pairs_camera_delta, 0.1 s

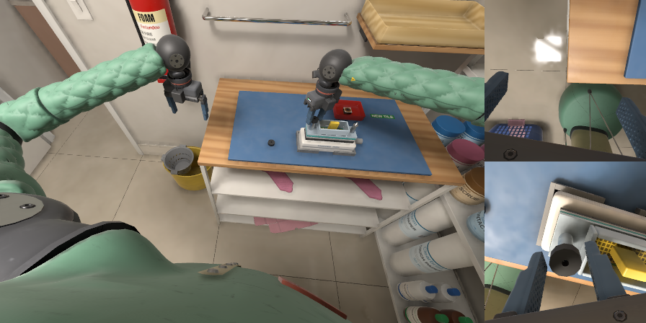R 271 -160 769, 0 57 82, 91 -34 23, 40. L -184 -172 723, 0 57 82, 96 24 -17, 110. Base. Camera 694, 0 -57 -82

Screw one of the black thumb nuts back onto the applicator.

R: position x=+0 y=+1 z=+0 rotation rx=-0.1 ry=-0.7 rz=-1.0 grip=-19 | L: position x=+0 y=+0 z=+0
